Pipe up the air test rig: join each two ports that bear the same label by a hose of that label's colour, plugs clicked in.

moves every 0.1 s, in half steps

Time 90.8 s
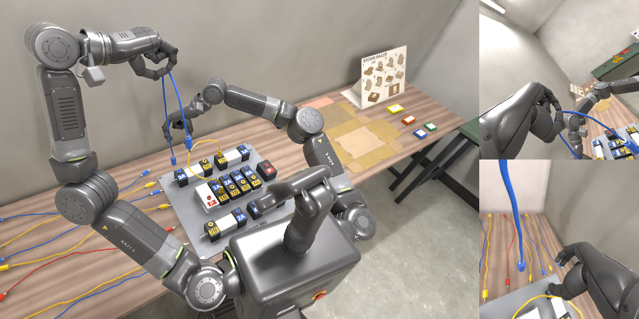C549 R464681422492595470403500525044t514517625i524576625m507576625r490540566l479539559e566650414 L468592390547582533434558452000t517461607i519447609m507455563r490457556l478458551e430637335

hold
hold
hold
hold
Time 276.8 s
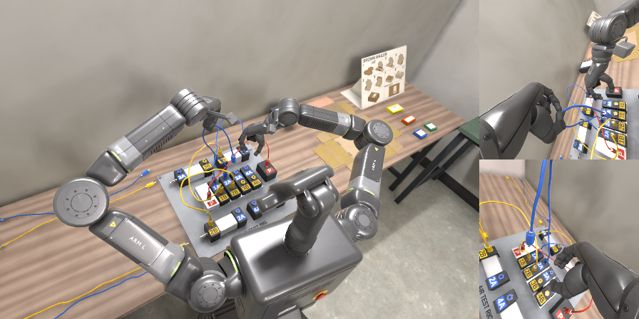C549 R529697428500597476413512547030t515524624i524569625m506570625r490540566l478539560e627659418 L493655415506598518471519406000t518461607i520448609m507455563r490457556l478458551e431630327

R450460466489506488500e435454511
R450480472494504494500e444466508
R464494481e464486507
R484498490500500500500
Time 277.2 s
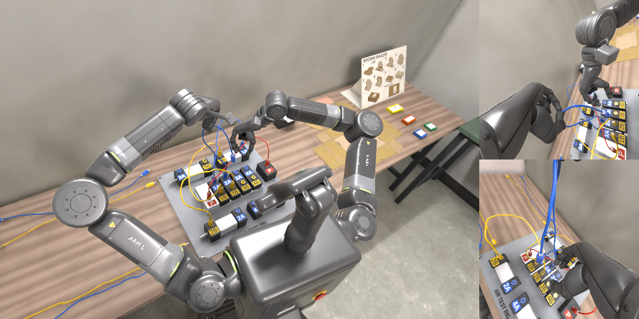C549 R520692423506595471415520549030t515524624i524569625m506570625r490540566l478539560e616653419 L493655415506598518471519406000t518461607i520448609m507455563r490457556l478458551e431630327

R498498495
hold
hold
hold
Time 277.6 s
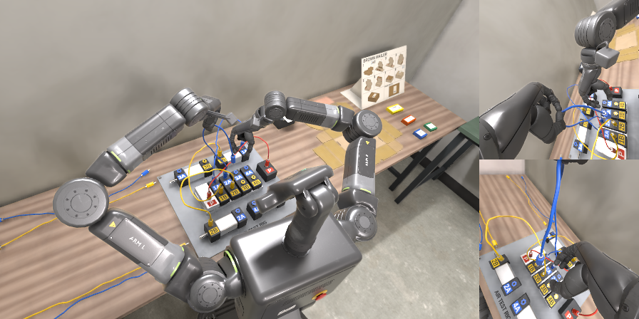C549 R520692422505596471415520549030t515524624i524569625m506570625r490540566l478539560e616653419 L493655415506598518471519406000t518461607i520448609m507455563r490457556l478458551e431630327

hold
hold
hold
hold
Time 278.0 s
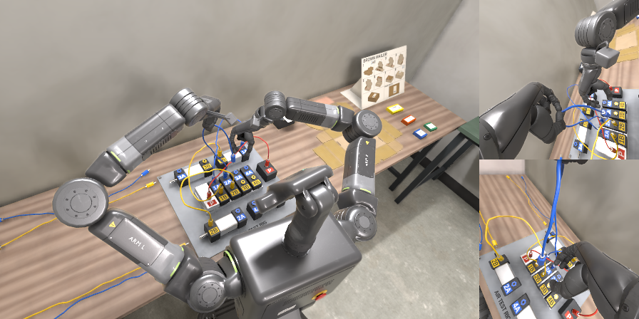C549 R520692422505596471415520549030t515524624i524569625m506570625r490540566l478539560e616653419 L493655415506598518471519406000t518461607i520448609m507455563r490457556l478458551e431630327

hold
hold
hold
hold
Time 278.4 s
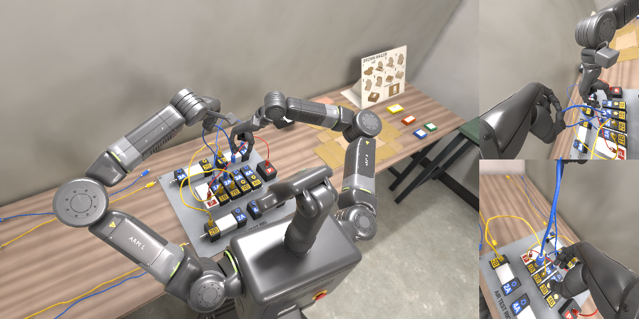C549 R520692422505596471415520549030t515524624i524569625m506570625r490540566l478539560e616653419 L493655415506598518471519406000t518461607i520448609m507455563r490457556l478458551e431630327

hold
hold
R492496487501500503500i500501500m500501500
R483492475502500507500
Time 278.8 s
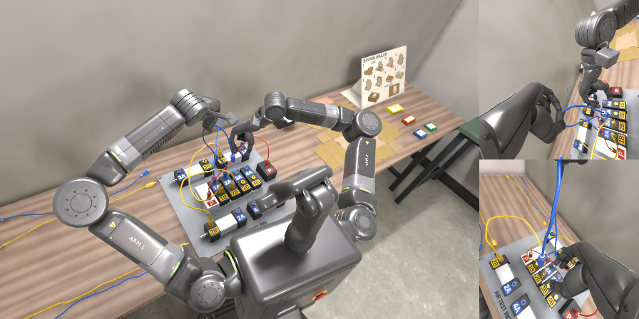C549 R519692421505596471415519549031t515524624i524569625m506570625r490540566l478539560e616653419 L493655415506598518471519406000t518461607i520448609m507455563r490457556l478458551e431630327

R476490464503500510500
R475488462502500511500
R478490465503500510500
R483492475502500507500
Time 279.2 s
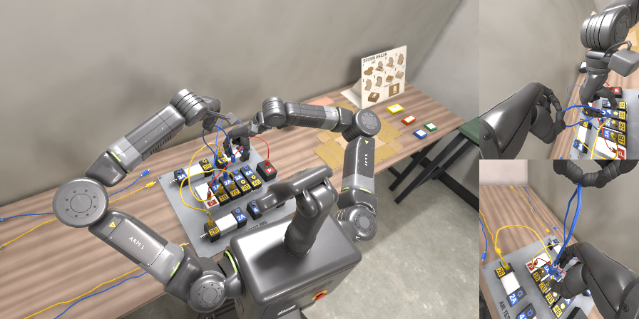C549 R514690414498596473414512549031t515524624i524570625m506571625r490540566l478539560e615652419 L493655415506598518471519406000t518461607i520448609m507455563r490457556l478458551e431630327

R491494484
hold
hold
hold
R498504499t500504500i500495500m500495500
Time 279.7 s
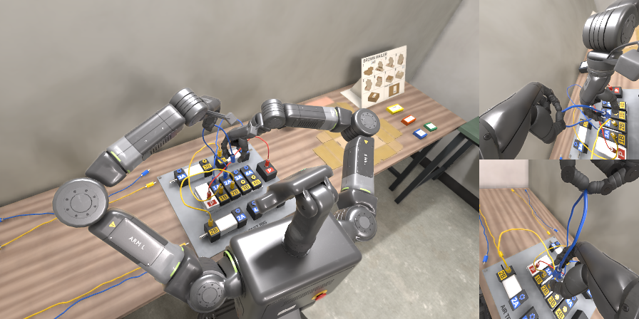C549 R513689413497596473414511549031t515524624i524570625m506571625r490540566l478539560e614651420 L493655415506598518471519406000t518461607i520448609m507455563r490457556l478458551e431630327

R496508501499500497500
R496506501i500495500m500495500
Rt500503501i500495500m500495500
Ri500495500m500495500
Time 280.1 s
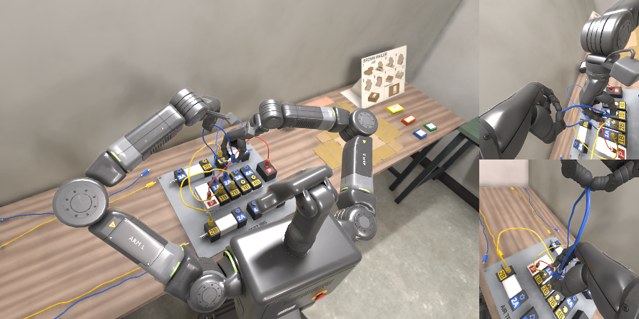C549 R512691413498596472414512549021t515528624i524564626m506564625r490540566l478539560e612652420 L493655415506598518471519406000t518461607i520448609m507455563r490457556l478458551e431630327

Rt500504500i500494500m500495500
Rt500506500i500494500m500495500
Rt500506500i500494500m500495500
Rt500500499i500494500m500499500
